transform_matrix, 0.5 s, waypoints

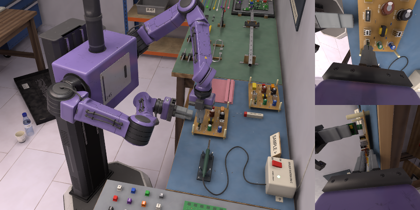R 391 150 827, 95 27 -16, -15 -4 -99, 13. L 460 99 868, 0 -1 -100, 99 13 0, 1. Base. Camera 835 -920 1748, -39 70 -60, 87 49 -1
right matrix: 0.274 -0.154 0.949 0.391 -0.962 -0.044 0.270 0.150 0.000 -0.987 -0.160 0.827; gripper: 0.013
left matrix: -0.135 0.991 -0.002 0.460 0.991 0.135 -0.007 0.099 -0.006 -0.003 -1.000 0.868; gripper: 0.001
base: 0.000 0.000 0.000

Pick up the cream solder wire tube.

right matrix: 0.273 -0.165 0.948 0.392 -0.962 -0.044 0.270 0.150 -0.003 -0.985 -0.171 0.827
left matrix: -0.271 0.962 -0.001 0.459 0.962 0.271 -0.007 0.099 -0.006 -0.003 -1.000 0.857; gripper: 0.000
base: 0.000 0.000 -0.001
